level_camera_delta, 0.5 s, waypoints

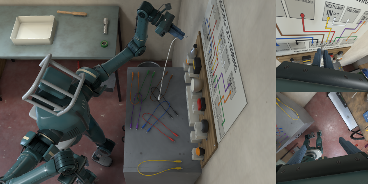R -254 1081 265, 0 100 0, -47 0 -88, 110. L 196 920 878, 83 44 -35, -40 2 -92, 11. Base. Camera 2421, -1 85 52, 100 1 0

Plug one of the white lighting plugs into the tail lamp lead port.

R500500500 L500499500500500500489 B500500500
